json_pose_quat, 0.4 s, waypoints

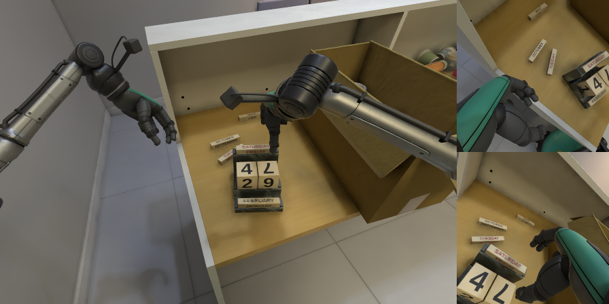R 583 55 165, 14 4 -99, 95 28 14, 75, tips 15 1 125, 24 92 125, 6 92 125, -10 41 66, -21 39 59. L 531 306 150, -48 -55 -68, -84 5 55, 42, tips 15 -18 124, 24 -75 125, 6 -75 125, -10 -40 66, -21 -39 60. Base. Head 16 31. Camera 176 25 481, 70 23 -68, 27 -96 -5
{"right": {"position": [0.583, 0.055, 0.165], "rotation": [0.042, 0.597, 0.799, 0.058], "gripper": 0.075, "thumb": [0.015, 0.001, 0.125], "index": [0.024, 0.092, 0.125], "middle": [0.006, 0.092, 0.125], "ring": [-0.010, 0.041, 0.066], "little": [-0.021, 0.039, 0.059]}, "left": {"position": [0.531, 0.306, 0.150], "rotation": [0.397, 0.688, -0.607, 0.002], "gripper": 0.042, "thumb": [0.015, -0.018, 0.124], "index": [0.024, -0.075, 0.125], "middle": [0.006, -0.075, 0.125], "ring": [-0.010, -0.040, 0.066], "little": [-0.021, -0.039, 0.060]}, "base": [0.000, 0.000, 0.000], "head": [0.274, 0.549]}

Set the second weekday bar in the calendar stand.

{"right": {"position": [0.520, 0.020, 0.220], "rotation": [0.042, 0.597, 0.799, 0.056], "middle": [0.006, 0.091, 0.125], "little": [-0.022, 0.040, 0.059]}, "left": {"index": [0.024, -0.074, 0.125], "ring": [-0.010, -0.040, 0.065], "little": [-0.021, -0.039, 0.059]}}
